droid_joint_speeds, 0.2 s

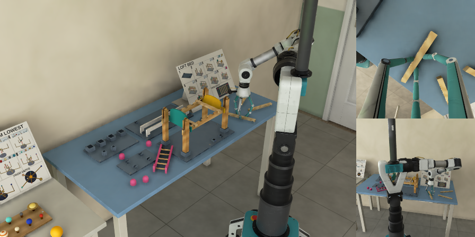R joints 82 104 -115 111 -102 58 -67, 249 -502 6, 0 0 -100, -22 -98 0, 32, tips 0 -11 200, 23 16 199, -23 16 200. Torso joints 376. Base. Camera 93 1671 1296, 21 -83 -52, -97 -24 0

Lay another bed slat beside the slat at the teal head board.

[0.00, 0.00, 0.00, 0.00, 0.00, 0.00, 0.00, 0.90, 0.000, 0.000, 0.000, -0.002, -0.015, 0.001, -0.002, -0.020, -0.001, 0.000, 0.000, 0.000, 0.00]
